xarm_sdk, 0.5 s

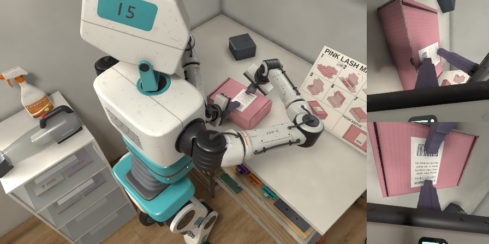R 534 -18 92, 15 42 -89, -3 90 42, 0. L 440 -26 89, 86 4 -50, 50 3 87, 0. Base. Camera -260 -551 1081, 37 50 -78, 72 -69 -9
right.set_servo_cartesian([534.0, -18.4, 92.4, 154.6, 8.7, 177.9])
right.set_gripper_position(0)
left.set_servo_cartesian([439.9, -26.2, 89.3, 120.1, 0.1, 92.8])
left.set_gripper_position(0)
base.move(0.0, 0.0, 0.0)

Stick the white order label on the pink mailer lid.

right.set_servo_cartesian([526.8, -44.6, 133.1, 157.3, 9.2, 178.2])
right.set_gripper_position(266)
left.set_servo_cartesian([437.7, 6.5, 131.7, 127.7, 0.2, 92.7])
left.set_gripper_position(266)
base.move(0.2, -0.1, 0.0)
